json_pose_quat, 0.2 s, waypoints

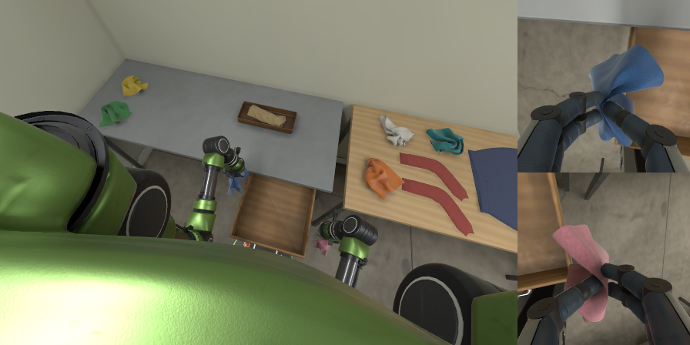R 252 -238 971, 1 -28 -96, 4 -96 28, 0, tips 0 -9 145, 12 5 147, -12 8 146. L 395 240 971, 0 14 -99, 4 -99 -14, 0, tips 0 7 146, 12 -9 147, -12 -8 147. Base. Head 18 66. Camera 88 18 1792, 39 13 -91, 30 -95 0
{"right": {"position": [0.252, -0.238, 0.971], "rotation": [0.139, 0.990, 0.019, 0.004], "gripper": 0.000, "thumb": [0.000, -0.009, 0.145], "index": [0.012, 0.005, 0.147], "middle": [-0.012, 0.008, 0.146]}, "left": {"position": [0.395, 0.240, 0.971], "rotation": [0.070, -0.997, -0.018, 0.000], "gripper": 0.000, "thumb": [0.000, 0.007, 0.146], "index": [0.012, -0.009, 0.147], "middle": [-0.012, -0.008, 0.147]}, "base": [0.000, 0.000, 0.000], "head": [0.310, 1.145]}

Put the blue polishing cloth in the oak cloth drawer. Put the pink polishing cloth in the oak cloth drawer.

{"right": {"position": [0.253, -0.238, 0.944], "thumb": [0.000, -0.001, 0.141], "index": [0.012, -0.002, 0.144], "middle": [-0.012, 0.003, 0.144]}, "left": {"position": [0.395, 0.239, 0.944], "thumb": [0.000, -0.003, 0.142], "index": [0.012, -0.001, 0.144], "middle": [-0.012, 0.000, 0.144]}}
